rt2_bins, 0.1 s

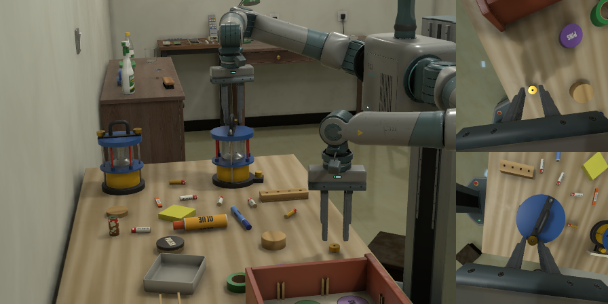R 544 -168 185, 0 0 -100, 99 -10 0, 32. L 486 453 48, 0 0 -100, 93 -37 0, 36. Base. Camera 1109 1728 688, -26 -92 -30, -96 28 -3

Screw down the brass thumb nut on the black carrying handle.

0 129 128 128 128 128 166 192 128 128 128 128 128 128 182 128 128 128
